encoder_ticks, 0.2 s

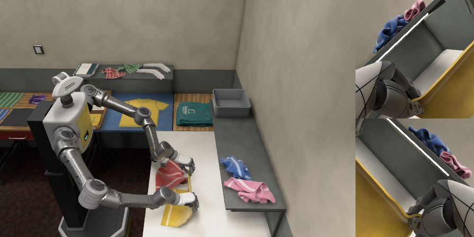R joints 65 71 -93 85 19 -10 76, 775 -405 198, 29 2 -96, 91 30 29, 0, tips 19 54 131, 28 65 138, 3 49 134, -11 49 131. L joints 72 7 -78 68 18 -65 78, 765 -165 201, 29 2 -96, -93 22 -28, 0, tips 18 -45 135, 26 -58 136, 7 -55 137, -11 -52 132. Torso joints 795. Base. Camera 699 -1301 1485, 0 80 -61, 100 1 0
2782,2857,985,3014,2269,1930,2908,0,19,54,131,28,65,138,3,49,134,-11,49,131,2866,2132,1161,2818,2250,1314,2936,0,18,-45,135,26,-58,136,7,-55,137,-11,-52,132,795,0,0,2048

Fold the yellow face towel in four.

2730,2810,1050,2945,2234,1939,2903,0,21,74,120,20,34,126,6,42,130,-11,51,132,2856,2112,1146,2741,2212,1383,2945,0,22,-79,118,21,-37,127,5,-42,130,-11,-52,132,795,0,0,2048
